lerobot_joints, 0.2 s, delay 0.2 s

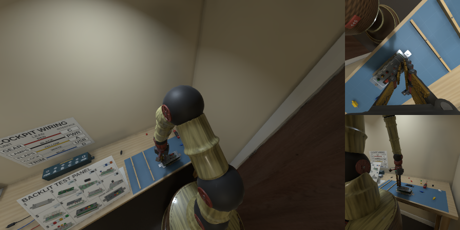R joints -8 10 30 120 1 20 43, 425 57 921, 0 1 -100, 59 81 0, 8. Torso joints 280. Base. Camera 51 158 1774, 64 -30 -71, -43 -90 0
{"j1.pos": -7.9, "j2.pos": 10.4, "j3.pos": 29.7, "j4.pos": 120.1, "j5.pos": 1.1, "j6.pos": 19.7, "j7.pos": 42.7, "grip.pos": 6, "t1.pos": 279.7, "forward.pos": 0.0, "left.pos": 0.0, "turn_left.pos": 0.0}

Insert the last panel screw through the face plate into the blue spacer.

{"j1.pos": -7.8, "j2.pos": 10.7, "j3.pos": 29.8, "j4.pos": 120.0, "j5.pos": 0.9, "j6.pos": 19.4, "j7.pos": 42.8, "grip.pos": 5, "t1.pos": 279.7, "forward.pos": 0.0, "left.pos": 0.1, "turn_left.pos": 0.0}
